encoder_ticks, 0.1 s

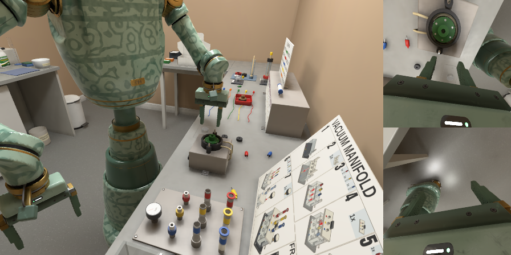R joints 26 58 -51 89 82 -81 48, 375 -407 837, 0 0 -100, 0 -100 0, 110. L joints 30 21 -43 104 88 -138 39, 394 138 929, 0 0 -100, -88 -47 0, 50. Torso joints 445. Base. Camera 831 -400 1282, -62 62 -48, 70 71 2
2345,2713,1467,3063,2985,1128,2597,110,2385,2289,1563,3236,3046,473,2490,50,445,0,0,2048

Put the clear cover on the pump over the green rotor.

2345,2714,1467,3065,2985,1127,2598,110,2291,2379,1597,3354,3050,485,2486,50,445,0,0,2048
